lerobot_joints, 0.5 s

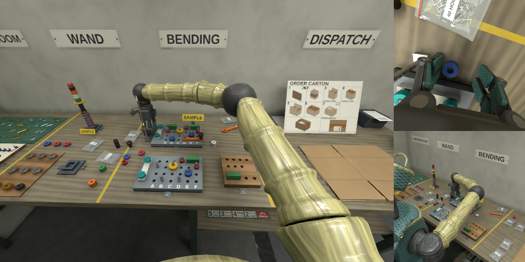R joints 101 4 73 64 -73 -81 -23, 876 151 805, 1 0 -100, 98 -18 1, 70. Torso joints 461. Base. Head -9 37. Camera 137 -13 1324, 79 -12 -60, -15 -99 0
{"j1.pos": 101.4, "j2.pos": 4.5, "j3.pos": 73.1, "j4.pos": 64.2, "j5.pos": -72.8, "j6.pos": -80.6, "j7.pos": -23.2, "grip.pos": 62, "t1.pos": 460.8, "forward.pos": 0.0, "left.pos": 0.0, "turn_left.pos": 0.0, "pan.pos": -8.6, "tilt.pos": 36.9}

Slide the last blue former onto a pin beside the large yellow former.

{"j1.pos": 101.3, "j2.pos": 4.5, "j3.pos": 73.0, "j4.pos": 64.1, "j5.pos": -72.8, "j6.pos": -80.5, "j7.pos": -23.3, "grip.pos": 22, "t1.pos": 460.8, "forward.pos": 0.0, "left.pos": 0.0, "turn_left.pos": 0.0, "pan.pos": -8.6, "tilt.pos": 36.9}
